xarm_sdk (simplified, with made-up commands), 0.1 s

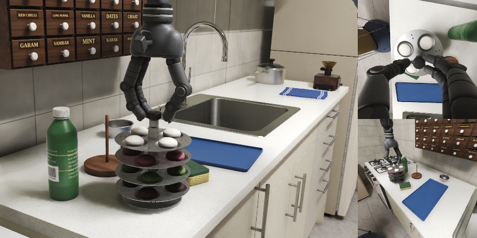R 613 -214 1106, -1 0 -100, 94 -35 -1, 33, tips 0 -28 176, 15 27 178, -15 28 178. Camera 501 608 1307, 7 -96 -25, -100 -9 4
arm.set_servo_cartesian([613.3, -213.7, 1106.3, -179.7, 0.0, 69.8])
arm.set_gripper_position(186)
arm.move_thumb(0.0, -28.5, 176.5)
arm.move_index(15.2, 27.0, 177.9)
arm.move_middle(-15.2, 27.6, 177.8)

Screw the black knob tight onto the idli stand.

arm.set_servo_cartesian([613.5, -214.0, 1106.1, -179.7, 0.0, 69.5])
arm.set_gripper_position(173)
arm.move_thumb(0.0, -26.0, 176.5)
arm.move_index(15.2, 24.6, 177.9)
arm.move_middle(-15.2, 25.6, 177.8)
